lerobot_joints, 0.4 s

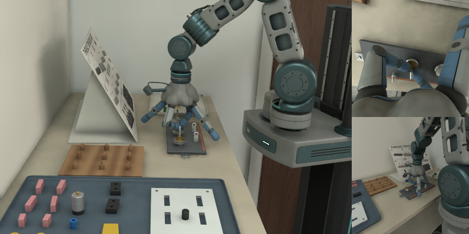R joints -61 97 14 123 0 43 106, 399 -41 20, 0 0 -100, -79 -62 0, 9, tips 0 -13 127, 125 0 137, 0 15 128, -124 0 138. Torso joints 548. Base. Camera 873 1170 504, -34 -89 -32, -94 34 4
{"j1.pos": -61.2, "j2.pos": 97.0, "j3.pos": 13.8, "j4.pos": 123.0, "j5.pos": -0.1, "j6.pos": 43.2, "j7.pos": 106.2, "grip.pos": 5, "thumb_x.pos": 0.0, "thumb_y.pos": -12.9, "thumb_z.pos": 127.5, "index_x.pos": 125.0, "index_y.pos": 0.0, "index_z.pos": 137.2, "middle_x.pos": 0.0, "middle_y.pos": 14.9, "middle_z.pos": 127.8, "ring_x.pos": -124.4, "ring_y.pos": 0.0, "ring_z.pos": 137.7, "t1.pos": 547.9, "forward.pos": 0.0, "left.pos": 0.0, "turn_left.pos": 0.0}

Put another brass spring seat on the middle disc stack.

{"j1.pos": -61.1, "j2.pos": 97.0, "j3.pos": 13.5, "j4.pos": 123.1, "j5.pos": -0.2, "j6.pos": 43.5, "j7.pos": 106.1, "grip.pos": 13, "thumb_x.pos": 0.0, "thumb_y.pos": -21.6, "thumb_z.pos": 127.6, "index_x.pos": 125.7, "index_y.pos": 0.0, "index_z.pos": 137.4, "middle_x.pos": 0.0, "middle_y.pos": 23.2, "middle_z.pos": 127.8, "ring_x.pos": -123.6, "ring_y.pos": 0.0, "ring_z.pos": 138.6, "t1.pos": 547.8, "forward.pos": 0.1, "left.pos": 0.0, "turn_left.pos": 0.0}
